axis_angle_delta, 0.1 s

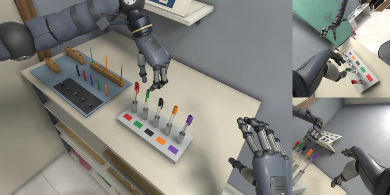R 542 -253 180, 68 60 -42, 32 28 91, 96, tips 15 -12 123, 21 106 124, 4 106 125, -13 107 122, -28 104 102. L 547 30 204, 0 -1 -100, 13 99 -1, 24, tips 15 -28 124, 24 -67 126, 6 -67 125, -10 -40 66, -21 -39 59. Base. Camera 214 -182 553, 58 38 -72, 61 -79 8

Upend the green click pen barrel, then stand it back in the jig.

right position: 0.0 0.0 0.0; thumb: 0.0 0.0 0.0; index: 0.0 0.0 0.0; middle: 0.0 0.0 0.0; ring: 0.0 0.0 0.0; little: 0.0 0.0 0.0
left position: 0.0 0.1 -0.6; rotation: 0.62 0.35 -0.70 0.7; gripper: 2.4; thumb: 0.0 0.0 0.0; index: 0.0 0.1 0.0; middle: 0.0 0.0 0.0; ring: 0.0 0.0 0.0; little: -0.1 0.0 0.0
base: 0.0 0.0 0.0
